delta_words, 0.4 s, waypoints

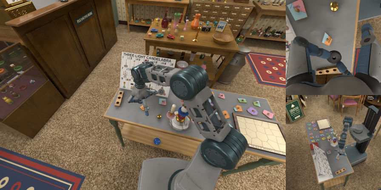R -17 672 503, 0 100 1, -92 0 -40, 30, tips 0 -24 127, 108 0 150, 0 25 128, -110 0 149. Base. Head 8 50. Camera 786, 0 77 64, 100 0 0

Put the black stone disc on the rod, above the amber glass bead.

R right 69 up 55 near 51 cw 1 close 15t500510492i497500502m500485487r506500503 B500500500 E499500
